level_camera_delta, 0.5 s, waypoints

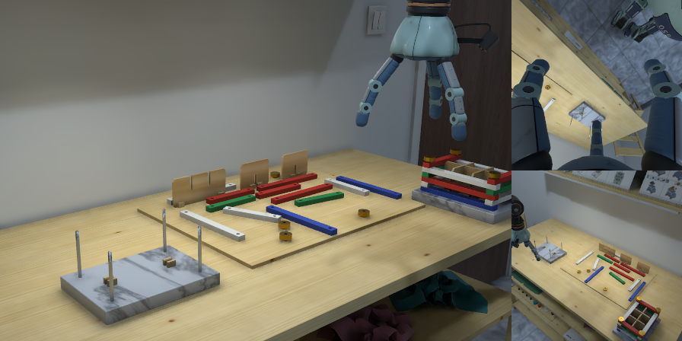R 241 196 943, 0 100 0, -53 0 -85, 142, tips 0 -82 147, 71 41 147, -71 41 147. Base. Camera 514, 0 28 96, 100 -1 0

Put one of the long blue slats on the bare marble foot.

R461544499500510500473t500516499i483490500m517490500 B500500500
